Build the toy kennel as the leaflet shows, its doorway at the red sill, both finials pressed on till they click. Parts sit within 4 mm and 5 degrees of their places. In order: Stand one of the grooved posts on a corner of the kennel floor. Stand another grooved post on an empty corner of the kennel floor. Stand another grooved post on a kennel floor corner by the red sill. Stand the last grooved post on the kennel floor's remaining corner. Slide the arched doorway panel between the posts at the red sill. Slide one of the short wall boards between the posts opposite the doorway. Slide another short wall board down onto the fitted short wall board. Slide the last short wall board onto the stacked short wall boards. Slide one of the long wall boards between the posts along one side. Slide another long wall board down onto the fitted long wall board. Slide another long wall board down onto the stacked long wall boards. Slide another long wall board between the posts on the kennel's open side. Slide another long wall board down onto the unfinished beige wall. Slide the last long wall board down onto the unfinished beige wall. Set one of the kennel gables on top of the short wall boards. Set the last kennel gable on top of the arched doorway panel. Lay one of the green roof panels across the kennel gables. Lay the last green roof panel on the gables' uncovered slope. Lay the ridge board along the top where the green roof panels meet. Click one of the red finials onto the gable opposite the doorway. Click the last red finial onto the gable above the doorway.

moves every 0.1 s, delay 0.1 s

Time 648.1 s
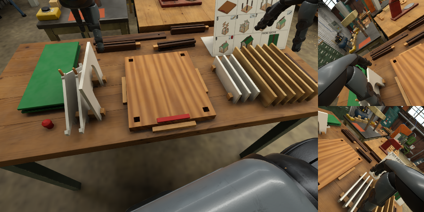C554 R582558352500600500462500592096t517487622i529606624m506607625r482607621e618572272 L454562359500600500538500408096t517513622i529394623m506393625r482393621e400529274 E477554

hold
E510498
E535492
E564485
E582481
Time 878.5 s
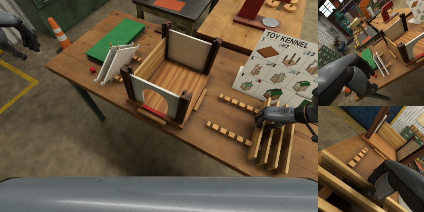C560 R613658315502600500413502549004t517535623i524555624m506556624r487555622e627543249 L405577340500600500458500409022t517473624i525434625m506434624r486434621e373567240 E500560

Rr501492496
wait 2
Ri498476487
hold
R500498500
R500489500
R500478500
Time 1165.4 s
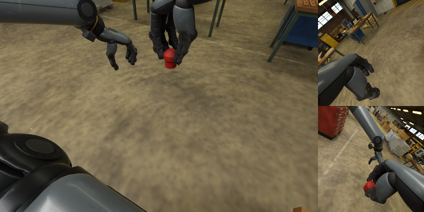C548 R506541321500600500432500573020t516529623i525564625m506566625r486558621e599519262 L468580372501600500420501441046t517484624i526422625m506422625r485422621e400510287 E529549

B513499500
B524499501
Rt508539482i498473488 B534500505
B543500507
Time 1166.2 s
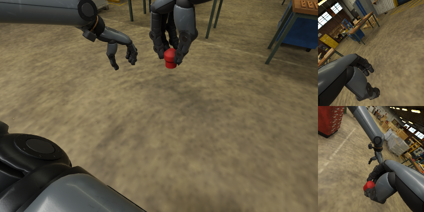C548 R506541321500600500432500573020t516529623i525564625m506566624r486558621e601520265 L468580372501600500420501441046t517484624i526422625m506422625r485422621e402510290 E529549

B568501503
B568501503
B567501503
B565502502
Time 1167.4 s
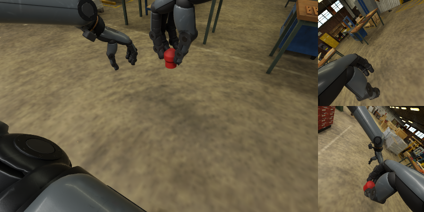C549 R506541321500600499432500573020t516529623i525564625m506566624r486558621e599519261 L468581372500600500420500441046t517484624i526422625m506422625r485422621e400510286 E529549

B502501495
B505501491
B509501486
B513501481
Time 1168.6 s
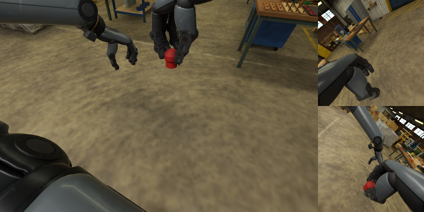C548 R506541321500600500432500573020t516529623i525564625m506566624r486558621e601520262 L468580372501600500420501441046t517484624i526422625m506422625r485422621e403510290 E529549

B538498440
L502500500 B540497436
B543497434
B545497432
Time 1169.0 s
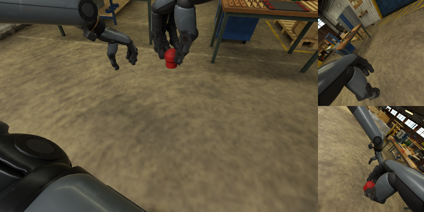C548 R506541321500600500432500573020t516529623i525564625m506566624r486558621e602520261 L469580372501600500420501441046t517484624i526422625m506422625r485422621e403510292 E529549

B547496431
B549496427
B551495425
L502499499 B553495424
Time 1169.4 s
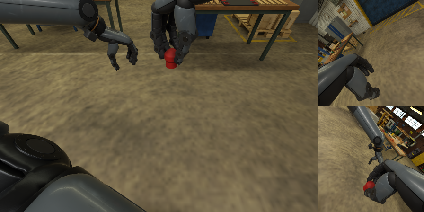C548 R506541321500600500432500573020t516529623i525564625m506566624r486558621e602520261 L469581372501600500420501441046t517484624i526422625m506422625r485422621e404510292 E529549

B554495423
B555495423
B557495422
R501499498 L501499499 B559495420
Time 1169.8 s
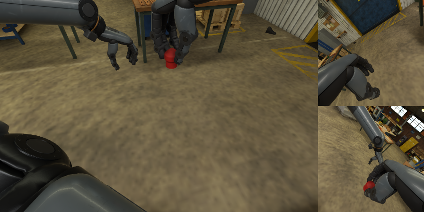C548 R506541321500600500432500573020t516529623i525564625m506566624r486558621e602520261 L469580372501600500420501441046t517484624i526422625m506422625r485422621e404510293 E529549

B559494419
B559494416
B560494416
B561494417
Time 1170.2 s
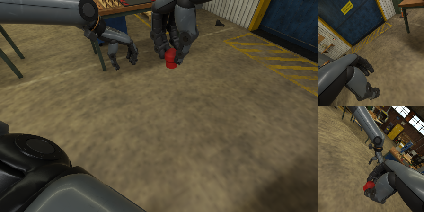C548 R506541321500600500432500573020t516529623i525564625m506566624r486558621e602520261 L469581372501600500420500441046t517484624i526422625m506422625r485422621e404510293 E529549

B562494416
B562494416
B561494416
B561494415
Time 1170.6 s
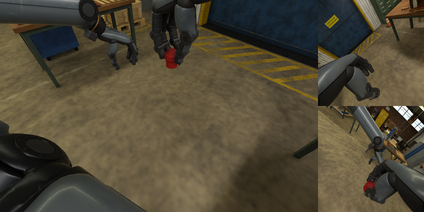C548 R506541321500600500432500573020t516529623i525564625m506566624r486558621e603520261 L469580372501600500420500441046t517484624i526422625m506422625r485422621e404510293 E529549

B561494415
B561494417
B560494418
B559494420
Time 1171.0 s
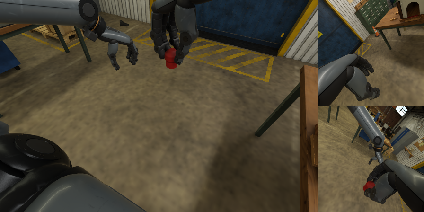C548 R506541321500600500432500573020t516529623i525564625m506566624r486558621e602520261 L469580372501600500420500441046t517484624i526422625m506422625r485422621e404511293 E529549

B558495422
B558495424
B556495425
B555495426
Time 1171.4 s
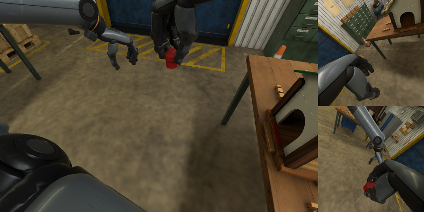C548 R506541321500600500432500573020t516529623i525564625m506566624r486558621e602520261 L469580372501600500420500441046t517484624i526422625m506422625r485422621e404511293 E529549

B554496430
B552496433
B550496435
B548497436
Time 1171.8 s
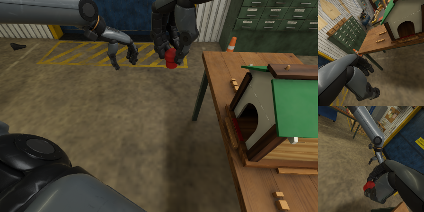C549 R506541321500600500432500573020t516529623i525564625m506566624r486558621e602520261 L469581372501600500420500441046t517484624i526422625m506422625r485422621e403510292 E529549

L500499498 B547497440
B545497442
B543498444
L500499499 B540498448
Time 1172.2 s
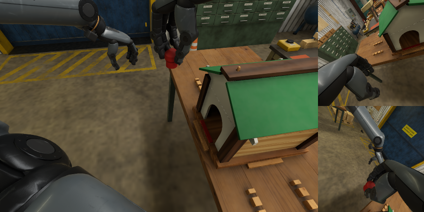C548 R506541321500600500432500573020t516529623i525564625m506566624r486558621e601520261 L469580372501600500420500441046t517484624i526422625m506422625r485422621e403510291 E529549

B538498451
R499499498 B535498454
B533499459
B530499462
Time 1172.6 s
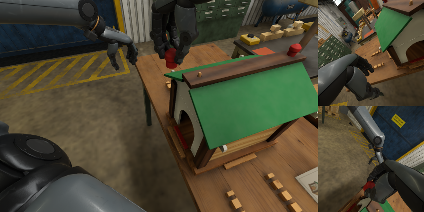C548 R506541321500600500432500573020t516529623i525564625m506566624r486558621e601520261 L468580372501600500420500441046t517484624i526422625m506422625r485422621e402510290 E529549

L499500499 B527499465
B525499468
B522500473
B519500477
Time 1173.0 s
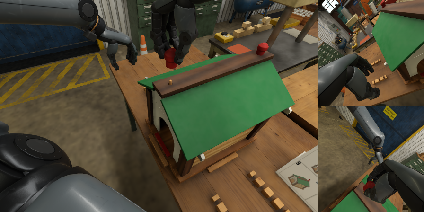C548 R506541321500600500432500573020t516529623i525564625m506566624r486558621e600520262 L468580372501600500420500441046t517484624i526422625m506422625r485422621e401510289 E529549

B516500480
R498500499 B513500482
L498499499 B510500485
B507500488
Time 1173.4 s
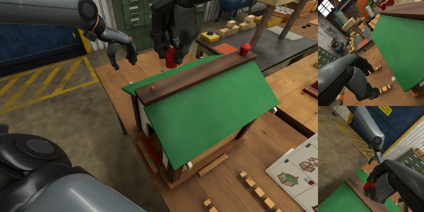C548 R506541321500600500432500573020t516529623i525564625m506566624r486558621e599520261 L468580372501600500420500441046t517484624i526422625m506422625r485422621e401510287 E529549

Rt508539482i498472487m500483492 B505500492
B504500496
B510500498
B519500499
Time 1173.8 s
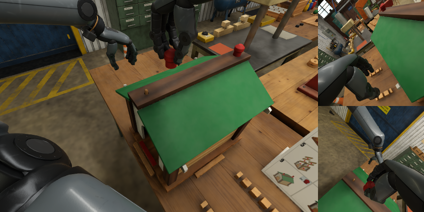C548 R506541321500600500432500573020t518529623i525564625m506565624r486558621e600520263 L468580372501600500420501441046t517484624i526422625m506422625r485422621e401510288 E529549

B521500501
B513500504
hold
hold
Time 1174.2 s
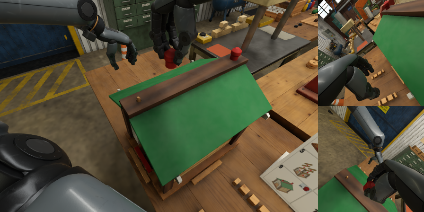C549 R506541321500600499432500573020t518529623i525564625m506565624r486558621e597519260 L468581371500600499420500441046t517484624i526422625m506422625r485422621e398510284 E529549

R494496491
hold
hold
Rt505540482m500485493
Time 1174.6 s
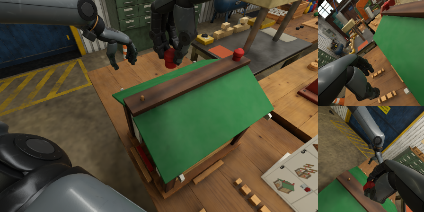C548 R506540321500600500432500573020t518529623i525564625m506565624r486558621e600520263 L468580372501600500420501441046t517484624i526422625m506422625r485422621e401510288 E529549

hold
hold
hold
R490504495500499500500
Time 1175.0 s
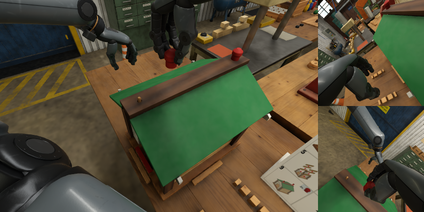C548 R506541321500600500432500573020t516528623i525564625m506565624r486558621e599520262 L468580372501600500420501441046t517484624i526422625m506422625r485422621e400510287 E529549

R480509493500498500500
R470513490500496500500
R464516487501496500500
R468519488501497500500
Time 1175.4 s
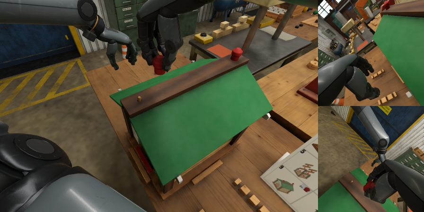C548 R496545317500600500429500570020t516528623i525564624m506565624r486558621e593519266 L468580372501600500420500441046t517484624i526422625m506422625r485422621e400510286 E529549

R478521491500497501500
R490521495
R498519499
R501511500
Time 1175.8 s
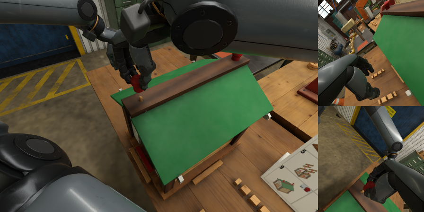C548 R488554314500600500427500568020t516528623i525564624m506565624r486558621e592522269 L468580372501600500420501441046t517484624i526422625m506422625r485422621e400510287 E529549

hold
hold
hold
R500502500
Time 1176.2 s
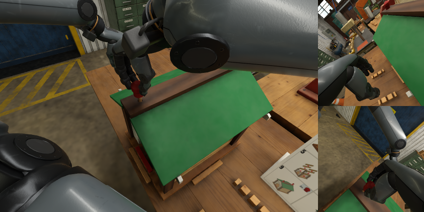C548 R488556314500600500427500568020t516528623i525564624m506565624r486558621e592523270 L468580372501600500420501441046t517484624i526422625m506422625r485422621e400510287 E529549

R501504501499500501500
R501505501
R501504500499500501500
R500504499
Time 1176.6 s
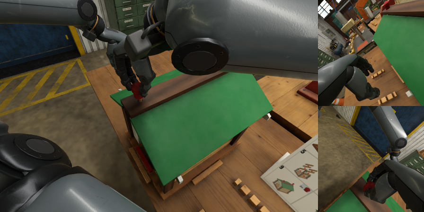C548 R488557314499600499427500568020t516528623i525564624m506565624r486558621e592524270 L468580372501600500420500441046t517484624i526422625m506422625r485422621e400510287 E529549

R500504500
R500504500
R500503500
R500503500
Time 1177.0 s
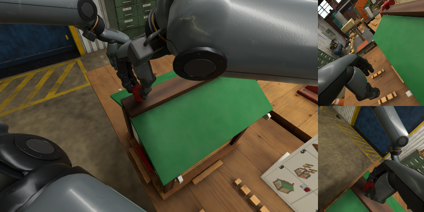C548 R488559314498600499427499568020t516528623i525564624m506565624r486558621e593525270 L468580372501600500420501441046t517484624i526422625m506422625r485422621e400510287 E529549

R500503499e500498499
R500502499
hold
hold
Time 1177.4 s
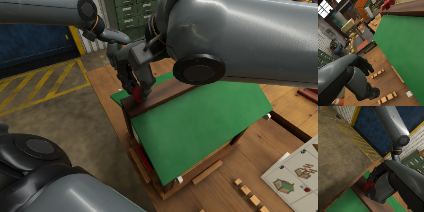C548 R488560314498600499427499568020t516528623i525564624m506565624r486558621e593524269 L468580372501600500420500441046t517484624i526422625m506422625r485422621e400510287 E529549

R500504500
R500507500500500499500
R500508500t508540481
R500508500
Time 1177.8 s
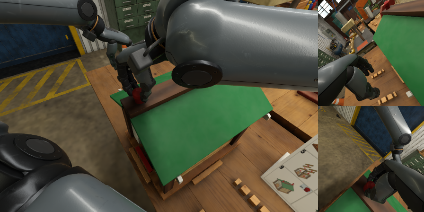C548 R488561315499600499427500568020t516528623i525563624m506565624r486558621e593525270 L468580372501600500420501441046t517484624i526422625m506422625r485422621e400510287 E529549

R500510500
R500513500
R501514500
R501516500t506543479i498475490m500487496
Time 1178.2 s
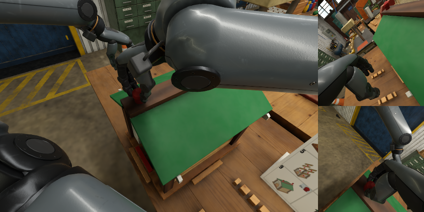C548 R488562315498600500427499568020t517528623i525564624m506565624r486558621e593525271 L468580372501600500420501441046t517484624i526422625m506422625r485422621e400510287 E529549

hold
R500517500
hold
R501516501
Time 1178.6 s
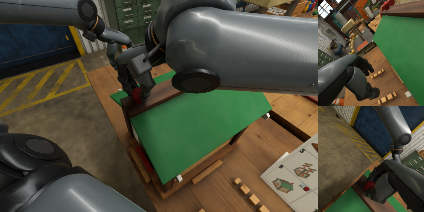C548 R487562315498600501427498568020t515529623i525564625m506566624r486558621e593525271 L468580372501600500420501441046t517484624i526422625m506422625r485422621e400510288 E529549

R501513501
R500510501
R500508501
R501506501
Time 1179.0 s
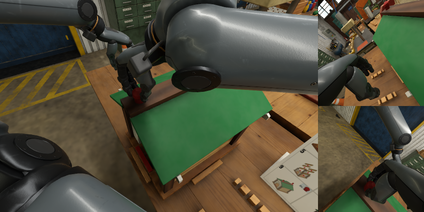C548 R488562315498600500427499568020t515529623i525564625m506567624r486558621e593525270 L468580372501600500420501441046t517484624i526422625m506422625r485422621e400510287 E529549

hold
R500506500
R500506500
hold
R500505501
R500503501
R500499501
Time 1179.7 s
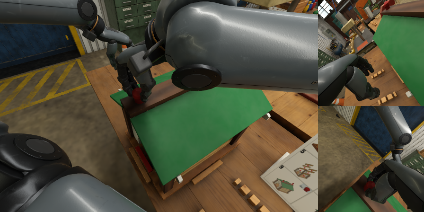C548 R488561315499600499427499568020t515529623i525564625m506567625r486558621e593525270 L468580372501600500420501441046t517484624i526422625m506422625r485422621e400510287 E529549

R500498501
R500497501
hold
hold
R499497500
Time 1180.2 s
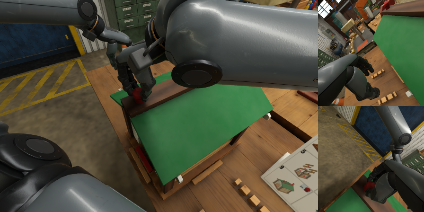C548 R488561315499600499427500568020t515530623i525564625m506567625r486558621e593525270 L468580372501600500420500441046t517484624i526422625m506422625r485422621e400510287 E529549

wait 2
R500499499t505532487i498480493m500488496
R500501499t502512497i499493498m500496499
Rt500499500i500501500m500501500r500501500
Rt500499500i500501500r500502500
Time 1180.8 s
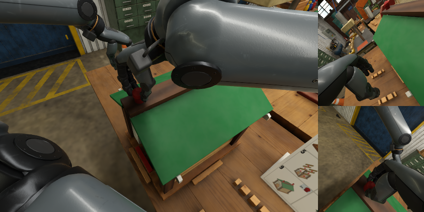C548 R488561315499600499427500568022t515528624i525566625m506568625r486558621e593525270 L468580372501600500420501441046t517484624i526422625m506422625r485422621e400510287 E529549

Rt500499500i500502500m500502500r500503500
Rt500499500i500502500m500502500r500503500
Rt500494499i500505499m500505499r499507500
Rt501489499i501509499m500510499r499514500
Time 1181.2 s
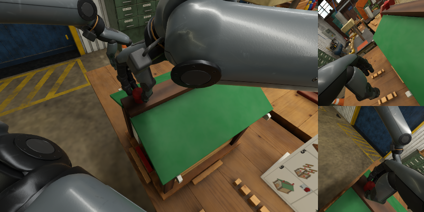C548 R488561315499600499427500568028t515525623i525569625m506571625r486563621e592525270 L468580372501600500420501441046t517484624i526422625m506422625r485422621e400510287 E529549

Rt502490500i501509500r499511500
Rt501495500m500504500r499510500
Ri500502500m500499500
hold
